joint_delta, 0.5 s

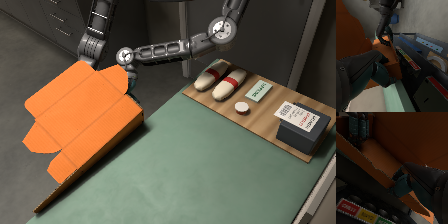R joints 13 24 14 47 123 -76 -114, 552 -377 773, 60 60 -53, 38 36 85, 0, tips 16 38 124, 22 51 124, 4 49 123, -12 47 121. L joints 49 -21 -101 68 -7 -88 33, 423 -223 824, 58 53 -62, -66 75 2, 14, tips 15 -35 123, 21 -63 124, 4 -66 124, -12 -68 120. Torso joints 355. Base. Camera 1120 -81 1608, -67 -3 -74, 5 100 -8

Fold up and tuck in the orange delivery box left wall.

R501501498500498500501500t501533483i498483491m501495497r500497499 L488545494561438542508486t504467484i499512496m500505499r500502500 B500500500
